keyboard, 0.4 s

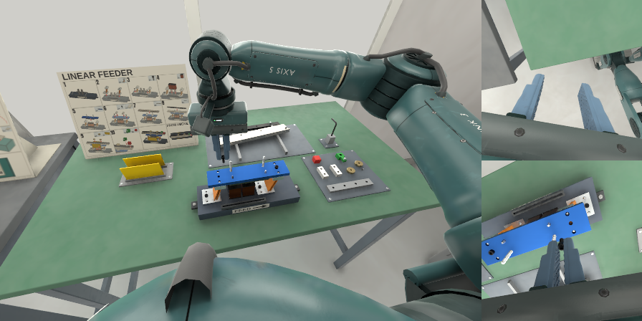R -42 297 320, 1 100 -1, -100 1 -6, 8. L -463 260 133, -1 100 1, 97 1 -25, 45. Base. Head -11 45. Camera 492, 0 71 71, 100 0 0

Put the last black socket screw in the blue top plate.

R> a15 f34 s2 q7 x7
